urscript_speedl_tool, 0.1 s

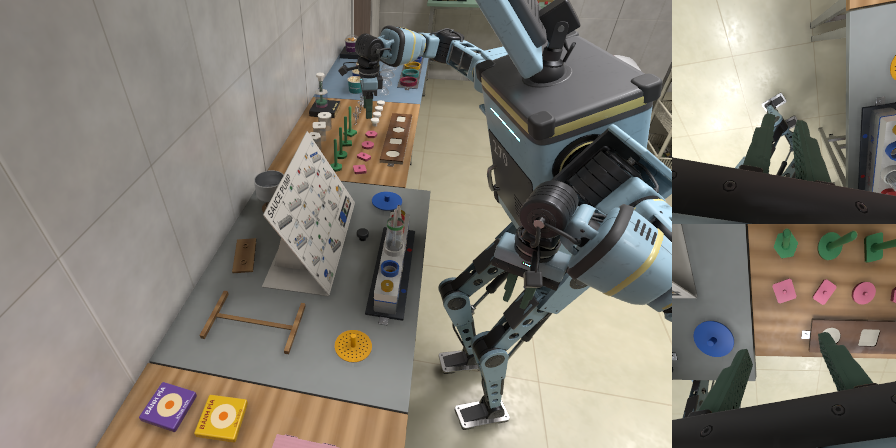R 90 666 1398, -1 100 0, -3 0 100, 69. L 318 638 537, 0 100 0, -82 0 57, 20. Base. Camera 916, -2 64 77, 100 3 0

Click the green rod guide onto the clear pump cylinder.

speedl(in_tool([0.000, 0.000, 0.000, 0.00, 0.00, 0.00]), a=5) # right
rq_move(95) # right
speedl(in_tool([0.000, 0.000, 0.000, 0.00, 0.00, 0.00]), a=5) # left
rq_move(208) # left
set_base([0.090, 0.095, 0.00])
